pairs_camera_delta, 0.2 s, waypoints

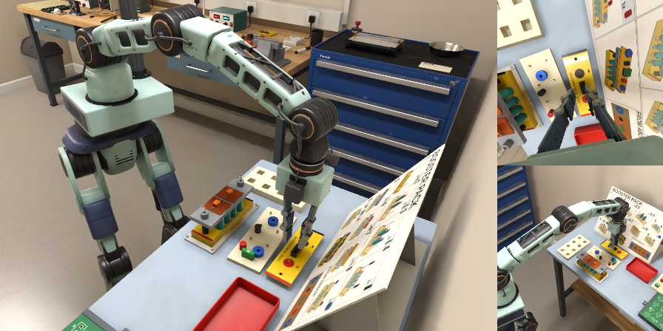R 101 151 803, -4 82 57, 84 33 -43, 25. Base. Camera 1488, 3 -83 -56

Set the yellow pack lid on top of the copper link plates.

position x=+7 y=+8 z=+1 rotation rx=-0.5 ry=+0.3 rz=-0.5
